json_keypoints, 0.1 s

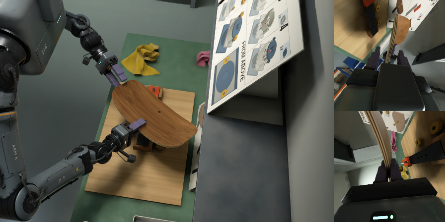R 362 -30 190, 56 80 -21, -12 -17 -98, 13. L 242 141 215, 70 -61 -37, 45 -3 89, 50. Base. Camera 516 -752 1349, -5 57 -82, 99 15 5
{"right": {"points": [295.4, -126.2, 215.0, 364.2, -26.8, 206.4, 360.2, -32.5, 173.7]}, "left": {"points": [157.9, 213.7, 259.6, 258.0, 140.0, 246.3, 226.6, 142.0, 183.6]}, "base": [0.0, 0.0, 0.000]}

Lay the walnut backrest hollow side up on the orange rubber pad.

{"right": {"points": [295.6, -126.4, 214.9, 363.6, -28.0, 200.9, 361.4, -31.2, 181.3]}, "left": {"points": [181.8, 192.7, 247.8, 281.8, 118.9, 234.3, 250.3, 121.0, 171.6]}, "base": [-0.1, 0.0, 0.000]}
